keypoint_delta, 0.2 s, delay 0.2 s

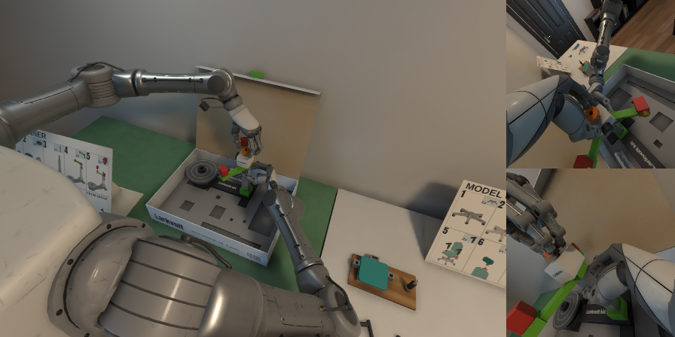R -10 707 675, -88 24 41, 42 -1 91, 18, tips 16 34 134, 26 68 135, 7 68 135, -11 47 60. L -16 600 679, -2 100 1, -79 -2 61, 42, tips 14 -22 134, 26 -79 135, 7 -80 135, -11 -44 71. Base. Camera 1678, 1 72 70, 100 -2 0

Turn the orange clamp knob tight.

R501500500505499513493499487t501531487i498487495m498485494r500500500 L499499496487502452520499543t500500500m500500499r500500500 B500500500
